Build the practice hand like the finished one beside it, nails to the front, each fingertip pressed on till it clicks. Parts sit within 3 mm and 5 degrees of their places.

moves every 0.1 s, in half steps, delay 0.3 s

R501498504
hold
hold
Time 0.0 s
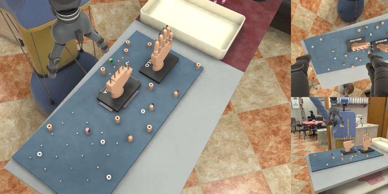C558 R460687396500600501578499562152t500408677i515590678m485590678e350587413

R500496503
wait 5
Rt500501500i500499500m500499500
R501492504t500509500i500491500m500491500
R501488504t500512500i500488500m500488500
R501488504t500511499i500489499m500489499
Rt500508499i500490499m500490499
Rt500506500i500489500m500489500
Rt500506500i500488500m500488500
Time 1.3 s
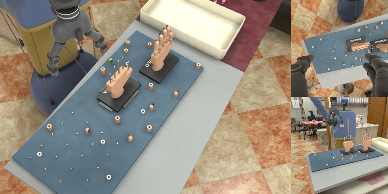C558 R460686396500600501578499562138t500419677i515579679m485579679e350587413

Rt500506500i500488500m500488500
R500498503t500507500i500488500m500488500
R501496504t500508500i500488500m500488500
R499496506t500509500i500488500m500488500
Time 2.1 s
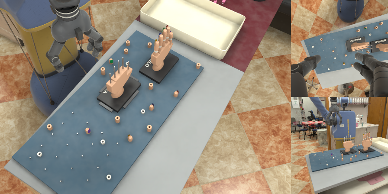C558 R459685396500600501578499562091t500437677i515551678m485551678e350587414

R501496504t500511495i500489491m500489491
R501486504t500512489i500490496m500490496e502490499
R501470504t500512485i500494499m500494499e500474497
R501460504t500512487i500495500m500495500e501464494
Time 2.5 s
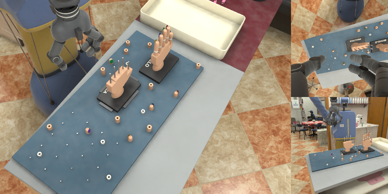C558 R459685396500600501578499562062t500449677i515534662m485534662e350587414

R501462504t500509492i500495500m500495500e501468494
R500474503t500507497i500495500m500495500e501478494
Rt500505500
Rt500505500
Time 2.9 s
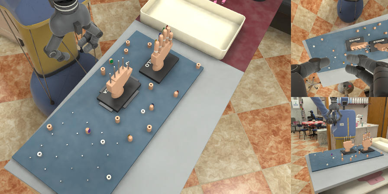C558 R459678396500600501578499562035t500467659i515525660m485525660e350579414

Rt500503500
Rt500508497i500495498m500495498
Rt500504500i500499500m500499500
R500502503t500506498i500495498m500495498
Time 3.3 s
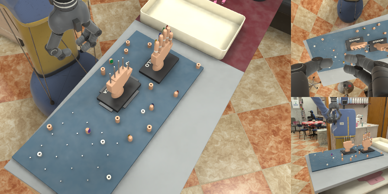C558 R459677396500600501578499562026t500473659i515521660m485521660e350578414

R493516500500496500500t500500501i500502501m500502501
R484536495500490500500
R473556488500486500500
R466574485500482500500e473534468
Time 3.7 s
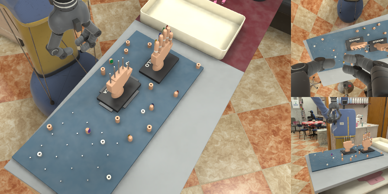C558 R459678396500600501578499563016t500479657i515518659m485518659e350578414

R463582485497480500500
R462586484497478500500e468564444
R462586484500478500500e466574435
R460588480500478500500e470562450
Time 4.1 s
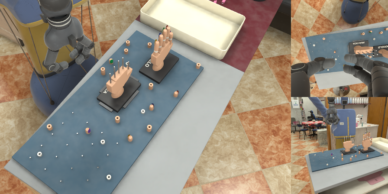C558 R453692393500600501570499572020t500478658i515520660m485520660e346584408

R459586483498478501500e472548463
R462586486497480500500e471560459
R463586485499480498500e466580448
R461588482500478500500
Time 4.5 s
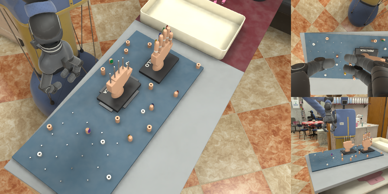C558 R444712388500600501557499582020t500478658i515521660m485521660e339596397

R460586480500478500500
R461586485497478500500e466578463
R461586485497480500500e464586462
R461584482500480500500
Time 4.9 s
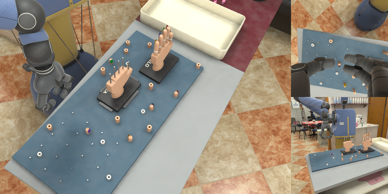C558 R436732383500600501543499590020t500478658i515521660m485521660e333610388

R465578484500480500500e467578473
R470568487497482500500e468576474
R476550491497488500500
R486528495500494500500
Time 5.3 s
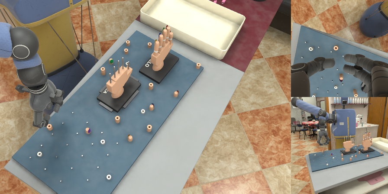C558 R427752379500600501527499596020t500478658i515521660m485521660e327626381

R496510501500498500500
hold
hold
hold
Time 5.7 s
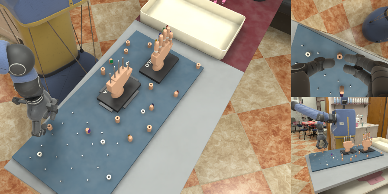C558 R423762377500600501520499598020t500478658i515521660m485521660e322637377

hold
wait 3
R501510502
R501526502498498501500
R501538502
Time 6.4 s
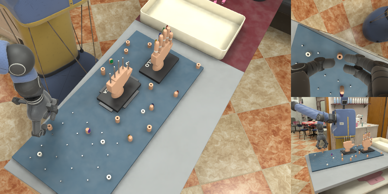C558 R423762377500600500520500598020t500478658i515521660m485521660e322637377

R501540502e502540486
R500532503e493544488
R498524504t500504500i500496500m500496500e490538490
R500512503t500505500i500495500m500495500
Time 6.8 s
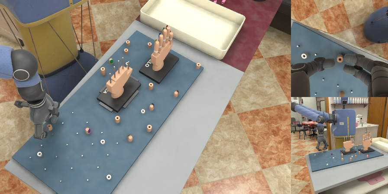C558 R423769376500600500519500598020t500478658i515521660m485521660e324642375

Ri500495500m500495500
Rt500503500i500495500m500495500
R500498503t500503500i500495500m500495500
Rt500503500i500495500m500495500
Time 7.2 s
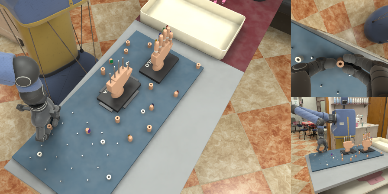C558 R423773376500600500519500598013t500481658i515517660m485517660e324646374

Rt500499500i500500499m500500499
Rt500500499i500499499m500499499
Rt500502498
R501496504i500498499m500498499
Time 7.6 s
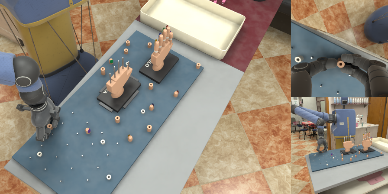C558 R423773376500600500519500598007t500484659i515513661m485513661e324646374

R504478505m500497499
R508458507500496500500i500498499
R525438519500486500500t500502500
R546426530500476500500e532456506
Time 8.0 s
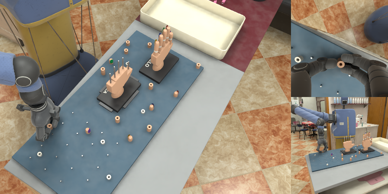C558 R423772377500600500519501598007t500484657i515513660m485513660e324646374

R560424540500468500500i500498499e553448507
R567430545500464500500e558452506
R568434546500464500500e560456507
R568436546500464500500e562458508
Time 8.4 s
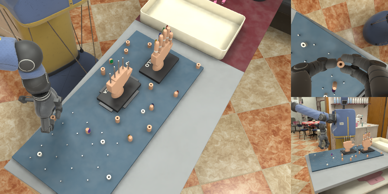C558 R432757382500600499502501600006t500484658i515513660m485512660e330636376

R568438546501462502500e563460510
R568440546501462502500e563460513
R570440545502464499500e559460515
R570438545502464499500e559460518
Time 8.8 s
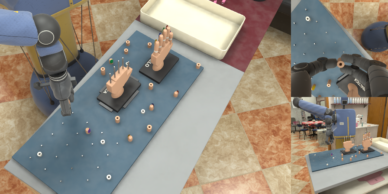C558 R445745391500600499478501598006t500484658i515513660m485512660e341628377

R568440546500464500500e560460520
R568440546500464500500e560462522
R569440548500462500500e559462525
R569442548500462500500e561464527
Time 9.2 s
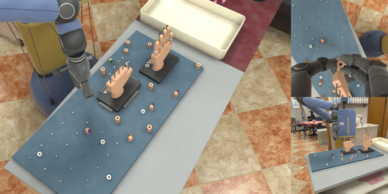C558 R459732400500600500452500588006t500484658i515513660m485512660e355618382

R570446545500464500500e559466528
R564454541500468500500e555470526
R550466532502476499500e540480520
R535478523502482499500e527490512
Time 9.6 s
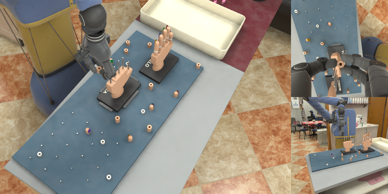C558 R475720410500600500429500570006t500484658i515513660m485512660e370608388

R517490512e512500503
R505494506499498498500e503504498
R500496503
hold
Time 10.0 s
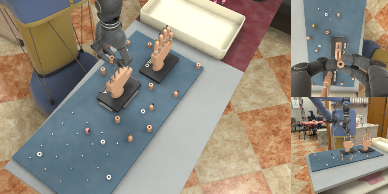C558 R484714416500600500418500557006t500484658i515513660m485512660e380602394

R501500502
R504512499
R508524497500498500500
R506528495
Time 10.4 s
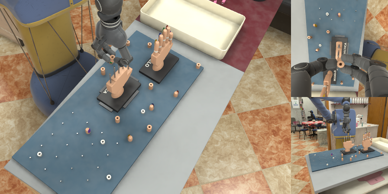C558 R484714416501600500418500557006t500484658i515513660m485512660e380602394

R504526499500498497500
R501520502
R500516503
R501522504
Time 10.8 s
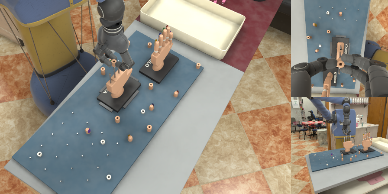C558 R486719415501600500417500556006t500484658i515513660m485512660e382605392

R501528504e510514493
R500534503
R500536503
R500538503
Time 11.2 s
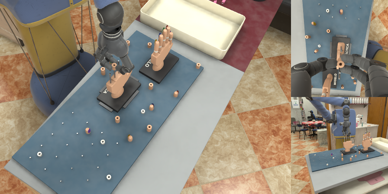C558 R486724415502600500417501556006t500484658i515513660m485512660e382608390

R500538503
R501532504
R501524504t500502499i500499500m500498499
R500514503t500501500m500499500
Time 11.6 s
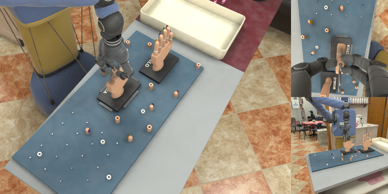C558 R486733415501600500417501556006t500484658i515513660m485512660e384612388

R500504503t500499500i500501500m500501500
Rt500498500i500502500m500502500
Rt500496500i500504500m500504500
Rt500495500i500505500m500505500
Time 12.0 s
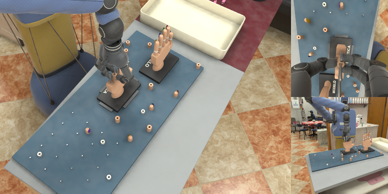C558 R486738415501600500417501556007t500483658i515513660m485513660e386616386

R501498502i500506500m500507500
Rm500505500
Rt500501500i500501500m500501500
R501486504498498501500t500501500i500501500m500499500
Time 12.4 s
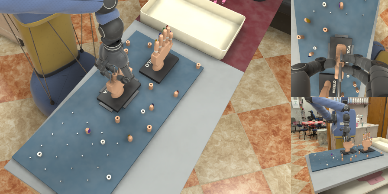C558 R486738415502600500417501556016t500479658i515517660m485517660e386616386

R501470504m500499500e498482511
R501454504e493474513
R498446504501500502500m500501500e490474513
R498442501
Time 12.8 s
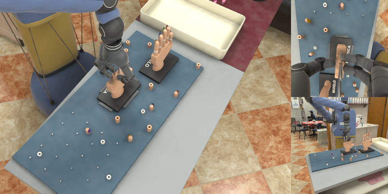C558 R486736415501600500416501555019t500479658i515520660m485520660e386615387

R500442500
R510444493498498501500
R523452477498496501500
R542474460i500499500
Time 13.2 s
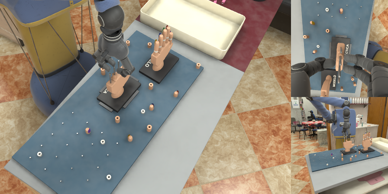C558 R486723414501600500416501555019t500479658i515521660m485520660e383607391

R561504448e550512507
R567538449500502500500e566526500
R562564460498504501500
R552582473497506500500
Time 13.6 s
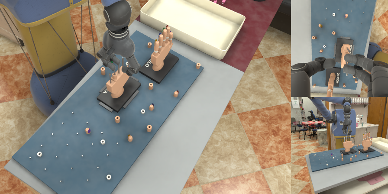C558 R494718406500600500415500553019t500479658i515520660m485520660e389606393

R543594484
R536596491
R531600494e546562485
R526598498499498498500e543560487
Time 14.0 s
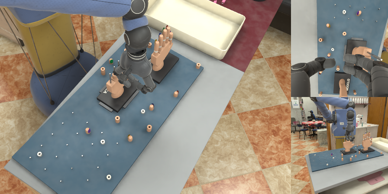C558 R505732399499600500417499556019t500479658i515520660m485520660e400613392

R526594501e540562487
R520576500499498498500
R513554500
R506526501
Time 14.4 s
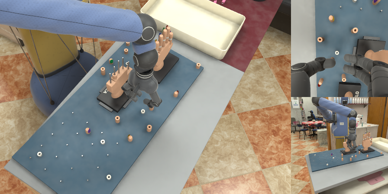C558 R512754398499600500417499555019t500479658i515520660m485520660e410625390

R502508503
hold
hold
R500500503
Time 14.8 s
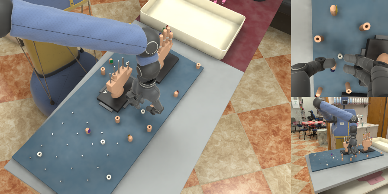C558 R514764397499600500416500555019t500479658i515520660m485520660e415633388

R500514500
R503528498
R503534498
R500534500
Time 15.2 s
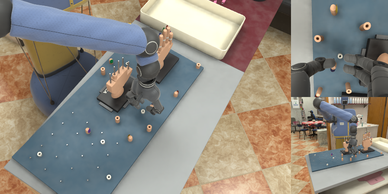C558 R515765397500600500416500555019t500479658i515520660m485520660e415634388

R498526501
R500516503
R500506503
hold
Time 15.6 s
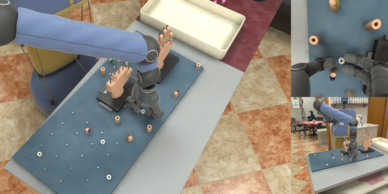C558 R515773396500600500416500555019t500479658i515520660m485520660e417638387

Ri500501500
hold
Rm500500501
R500498503i500501501
R501496504t500504501i500497501m500496501
R502498503t500505500i500496500m500495500
R501500502i500495500m500495500
Rt500504500i500495500m500495500
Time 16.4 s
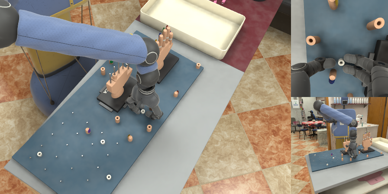C558 R515774396500600500416500555018t500479658i515520660m485520660e417640386

Ri500495500m500495500
R501500502t500503500i500495500m500495500
Rt500501500i500498500m500495500
Rt500499500i500501500m500495500
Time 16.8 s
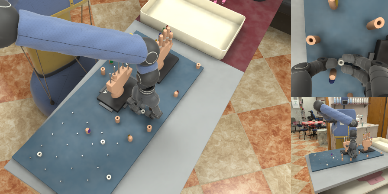C558 R515774396500600500416500555008t500485659i515515660m485515660e417640386

Rt500500499i500499500m500500499
R500498503t500502499i500498499m500500499
R498482501
R496460501500502500500e492476506
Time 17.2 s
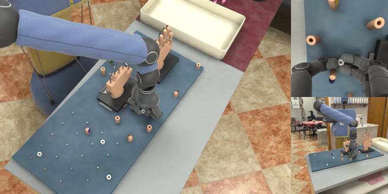C558 R515774396500600500416500555004t500485659i515513660m485510660e417640386

R488432501500504500500i500498499m500499500
R478410504500504500500
R473398508500506500500
R473396511500506500500
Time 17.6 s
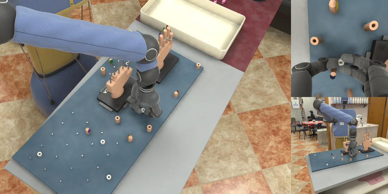C558 R514766396500600500417500556004t500486658i515513660m485511660e414634387

R471398515500506503500e464442515
R471398517e463440518
R467400523e459444516
R458404527e453448514
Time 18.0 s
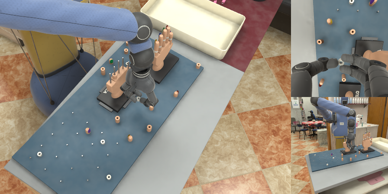C558 R508747397501600500419501559004t500486658i515513660m485511660e406625388

R448414534501496502500e447454513
R443424544501494502500e443458511
R438444554501496502500e445470507
R442464562e452480504
